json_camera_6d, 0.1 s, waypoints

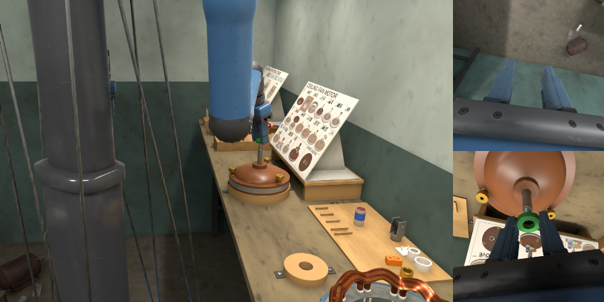R 112 -43 1176, 19 87 47, -62 -26 74, 32. L -449 -137 1313, -7 84 54, -98 4 -19, 40. Base. Camera 515, 2 -95 -32
{"right": {"position": [0.112, -0.043, 1.176], "rotation": [-0.760, 0.427, -0.491, -0.623, -0.262, 0.737], "gripper": 0.032}, "left": {"position": [-0.449, -0.137, 1.313], "rotation": [0.177, 0.549, -0.817, -0.981, 0.036, -0.189], "gripper": 0.040}, "base": [0.000, 0.000, 0.000]}

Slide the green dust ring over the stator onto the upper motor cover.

{"right": {"position": [0.112, -0.036, 1.179], "rotation": [-0.762, 0.425, -0.488, -0.620, -0.263, 0.739], "gripper": 0.027}, "left": {"position": [-0.450, -0.136, 1.313], "rotation": [0.169, 0.549, -0.819, -0.983, 0.034, -0.180], "gripper": 0.040}, "base": [0.000, -0.001, 0.000]}
